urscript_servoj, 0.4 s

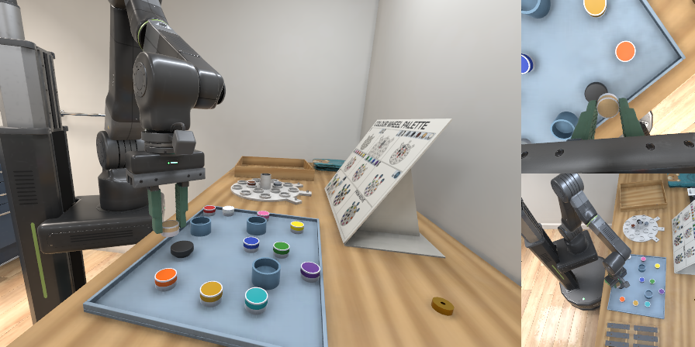R joints 63 31 91 0 58 5, 210 -444 71, 0 -1 -100, -93 -37 0, 29. Torso joints 355. Camera 227 -847 249, 32 92 -22, 95 -32 5
servoj([1.1031, 0.5495, 1.5799, -0.0063, 1.0052, 0.0896])
rq_move(188)
set_torso([0.355])

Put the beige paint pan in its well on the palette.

servoj([0.8829, 0.4685, 1.7091, 0.0059, 0.9574, 0.4227])
rq_move(255)
